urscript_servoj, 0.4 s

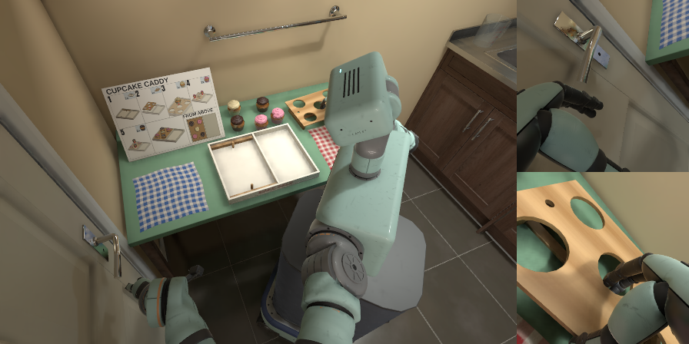R joints -29 38 48 114 69 -82 40, 228 -624 841, 0 0 -100, 76 -65 0, 56, tips 13 5 105, 17 74 105, 3 74 105. L joints -53 97 61 127 96 -63 55, 389 403 1015, 0 0 -100, -100 0 0, 81, tips 13 10 103, 18 -89 104, 3 -90 105. Torso joints 228. Base. Camera 106 474 1717, 24 -57 -78, -91 -41 2
servoj([-0.5066, 0.6591, 0.8315, 1.9838, 1.1958, -1.4247, 0.6965]) # right
rq_move(79) # right
set_thumb([0.013, 0.005, 0.105]) # right
set_index([0.017, 0.074, 0.105]) # right
set_middle([0.003, 0.074, 0.105]) # right
servoj([-0.9167, 1.6853, 1.0612, 2.2214, 1.6698, -1.0950, 0.9620]) # left
rq_move(0) # left
set_thumb([0.013, 0.010, 0.103]) # left
set_index([0.018, -0.089, 0.104]) # left
set_middle([0.003, -0.090, 0.105]) # left
set_torso([0.228])
set_base([0.000, 0.000, 0.0000])

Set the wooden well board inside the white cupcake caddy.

servoj([-0.5361, 0.7035, 0.8712, 2.0178, 1.2579, -1.4691, 0.7471]) # right
rq_move(153) # right
set_thumb([0.015, 0.037, 0.099]) # right
set_index([0.017, 0.051, 0.103]) # right
set_middle([0.003, 0.061, 0.103]) # right
servoj([-0.9168, 1.6846, 1.0608, 2.2213, 1.6698, -1.0944, 0.9609]) # left
set_base([0.000, 0.000, 0.0004])
